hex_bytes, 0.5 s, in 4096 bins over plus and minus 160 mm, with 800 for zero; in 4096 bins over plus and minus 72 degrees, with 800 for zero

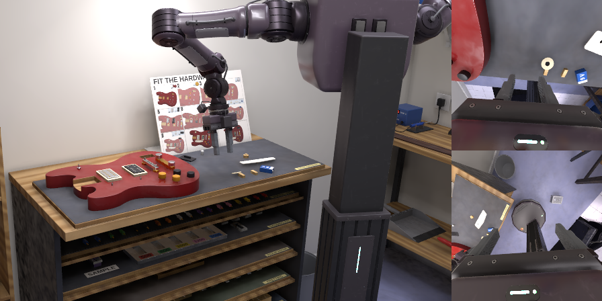R 508 275 1915, -1 100 0, 94 0 -33, 110. L 22 604 1762, 16 96 -22, 79 1 61, 44. Base. Camera 714, 2 32 95, 100 -5 0

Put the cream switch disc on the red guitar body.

80080F8008008008000008E5A7C953806778764996800800800
